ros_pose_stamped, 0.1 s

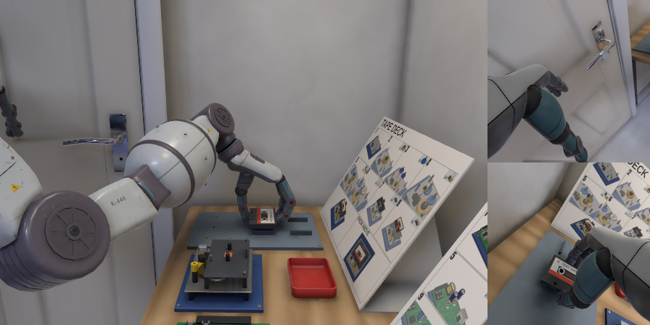R 659 -607 843, 1 -2 -100, 29 -96 2, 59, tips 21 17 153, 30 96 155, 6 96 154. L 412 -63 1054, 0 0 -100, -100 0 0, 119, tips 21 13 152, 30 -130 154, 6 -130 154. Camera -201 -844 1215, 92 30 -26, 31 -95 -1
right_pose: {position: {x: 0.6594, y: -0.6071, z: 0.8433}, orientation: {x: 0.989, y: 0.147, z: 0.004, w: 0.008}}
right_gripper: {position: 0.0591}
right_thumb: {thumb_x: 0.0215, thumb_y: 0.0166, thumb_z: 0.1535}
right_index: {index_x: 0.0299, index_y: 0.0958, index_z: 0.1546}
right_middle: {middle_x: 0.0056, middle_y: 0.0963, middle_z: 0.1543}
left_pose: {position: {x: 0.4116, y: -0.0630, z: 1.0543}, orientation: {x: -0.707, y: 0.707, z: -0.001, w: 0.002}}
left_gripper: {position: 0.1190}
left_thumb: {thumb_x: 0.0214, thumb_y: 0.0135, thumb_z: 0.1519}
left_index: {index_x: 0.0299, index_y: -0.1296, index_z: 0.1536}
left_middle: {middle_x: 0.0058, middle_y: -0.1301, middle_z: 0.1545}

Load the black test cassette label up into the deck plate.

right_pose: {position: {x: 0.6594, y: -0.6071, z: 0.8413}, orientation: {x: 0.989, y: 0.147, z: 0.004, w: 0.008}}
right_gripper: {position: 0.0446}
right_thumb: {thumb_x: 0.0224, thumb_y: 0.0316, thumb_z: 0.1522}
right_index: {index_x: 0.0298, index_y: 0.0863, index_z: 0.1536}
right_middle: {middle_x: 0.0057, middle_y: 0.0909, middle_z: 0.1533}
left_pose: {position: {x: 0.4116, y: -0.0629, z: 1.0542}, orientation: {x: -0.707, y: 0.707, z: -0.001, w: 0.002}}
